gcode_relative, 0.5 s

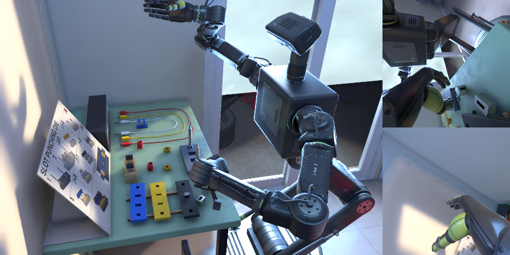R 468 -204 564, 84 51 17, 51 -86 2, 96, tips 15 -12 123, 21 106 124, 4 106 125, -13 107 122, -28 104 102. L 358 128 63, 21 -67 -71, 95 30 0, 36, tips 15 -21 124, 24 -72 125, 6 -73 125, -10 -40 66, -21 -39 59. Camera 608 1001 815, -18 -83 -52, -98 21 0

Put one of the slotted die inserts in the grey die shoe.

T1 G91 G1 X0.7 Y-0.6 Z-0.3
T2 G91 G1 X1.0 Y0.3 Z-6.9 A-0.2 B0.1 C0.2 S35.8
